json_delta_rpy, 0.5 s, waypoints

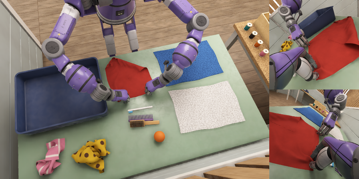R 528 -113 16, 0 0 -100, 5 100 0, 11, tips 15 31 125, 21 57 126, 4 58 125, -13 58 122. L 516 74 15, 0 0 -100, -10 99 0, 12, tips 14 -32 125, 21 -60 125, 4 -58 125, -13 -58 122. Base. Camera 883 -133 1040, -36 10 -93, 25 97 1

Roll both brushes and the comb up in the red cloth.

{"right": {"position": {"x": -0.1, "y": 6.6, "z": -4.4}, "rotation": {"roll": 0.2, "pitch": 0.2, "yaw": 0.1}, "grip": 0.00, "thumb": {"thumb_x": -0.2, "thumb_y": 12.1, "thumb_z": -0.6}, "index": {"index_x": 0.0, "index_y": -9.8, "index_z": -0.9}, "middle": {"middle_x": 0.0, "middle_y": -10.7, "middle_z": 0.2}, "ring": {"ring_x": -0.1, "ring_y": -11.5, "ring_z": 0.2}}, "left": {"position": {"x": 0.2, "y": -6.2, "z": -3.3}, "rotation": {"roll": -0.1, "pitch": 0.1, "yaw": -0.1}, "grip": 0.00, "thumb": {"thumb_x": 0.4, "thumb_y": -9.4, "thumb_z": -0.4}, "index": {"index_x": 0.0, "index_y": 8.8, "index_z": 0.1}, "middle": {"middle_x": 0.0, "middle_y": 9.7, "middle_z": 0.1}, "ring": {"ring_x": 0.0, "ring_y": 9.7, "ring_z": 0.1}}, "base": {"forward": -0.2, "left": 0.0, "turn_left": 0.0}}
